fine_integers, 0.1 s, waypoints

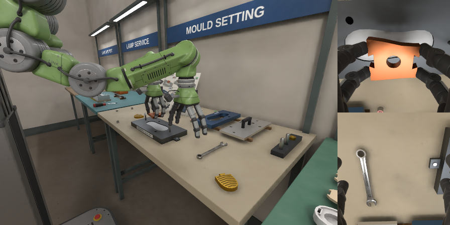R 443 -355 100, 0 0 -100, 0 100 0, 126, tips 18 -74 147, 18 74 147, -18 74 147, -18 -74 147. L 470 -95 88, 0 2 -100, 6 100 2, 59, tips 18 37 146, 18 -38 146, -18 -38 146, -18 37 146. Base. Camera 60 -765 325, 57 77 -29, 80 -60 -3
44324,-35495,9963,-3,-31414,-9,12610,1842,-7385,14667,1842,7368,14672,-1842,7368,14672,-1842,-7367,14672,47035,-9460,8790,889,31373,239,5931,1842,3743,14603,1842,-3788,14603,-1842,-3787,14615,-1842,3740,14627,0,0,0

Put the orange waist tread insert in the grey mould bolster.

44284,-35411,9987,-2,-31426,0,12610,1842,-7381,14669,1842,7362,14674,-1842,7362,14674,-1842,-7362,14675,46641,-10859,7282,97,31459,114,4406,1842,1832,14201,1842,-889,13902,-1842,-886,13912,-1842,838,13830,18,12,3
